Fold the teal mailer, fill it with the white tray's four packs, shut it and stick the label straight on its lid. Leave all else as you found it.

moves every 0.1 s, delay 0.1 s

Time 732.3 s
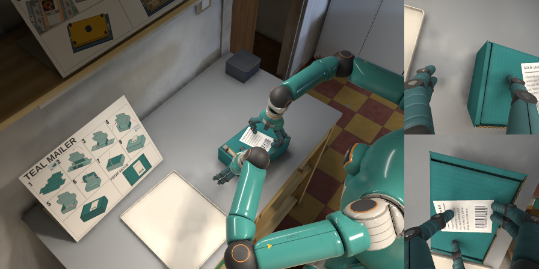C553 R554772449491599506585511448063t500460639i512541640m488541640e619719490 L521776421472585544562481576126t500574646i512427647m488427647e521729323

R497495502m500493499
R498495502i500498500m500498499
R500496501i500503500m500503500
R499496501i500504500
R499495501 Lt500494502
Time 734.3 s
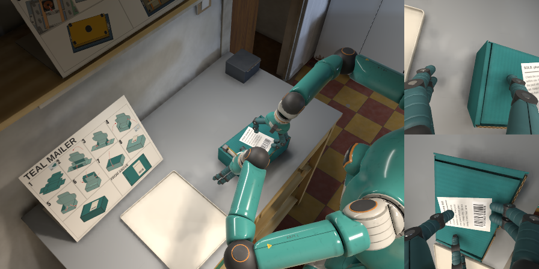C553 R555771448477596514582527450062t500460639i512539640m488539640e622717492 L521776421472585544562481576126t500575645i512427647m488427647e521729323

R495503504
Rm500498501
Ri500497501m500497501
Ri500496501m500496501
hold
Ri500495501m500495501
Rm500494500
R497500503i500494500
R498497502m500494500 Lt500492503
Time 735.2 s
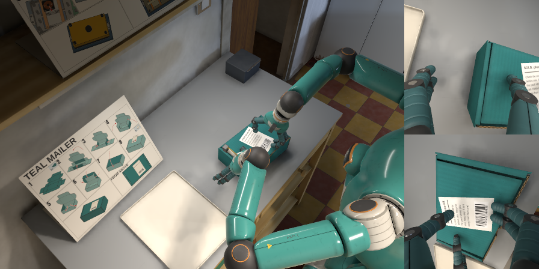C553 R554771448478597514582526450064t500460639i512541640m488541640e621717492 L521776421472585544562481576126t500575645i512427647m488427647e521729323

R498496502i500494500m500493500
Rm500496500
Ri500501500m500501500
Ri500503500m500503500
R499499501500501500500
R498492504497507499500
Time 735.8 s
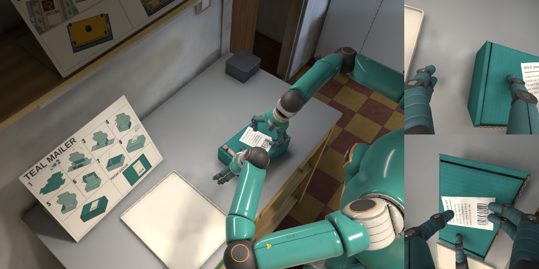C553 R554770449477596514582528450060t500460639i512537640m488537640e621716492 L521776421472585544562481576126t500574645i512427647m488427647e521729323

R497486507494514499500
R496489508494516498500
R495495506494517498500
R495498504493517499500
R495499503493517499500
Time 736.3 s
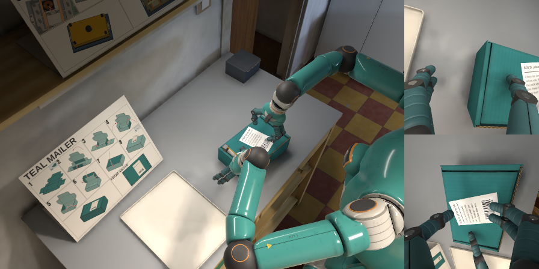C553 R552765451482598511568521430061t500460639i512539640m488538640e621715491 L521776421472585544562481576126t500574646i512427647m488427647e521729323

R495500503494517498500
R494500503494517498500
R494501503493517499500
R494501503493517499500
R494501503493516498500
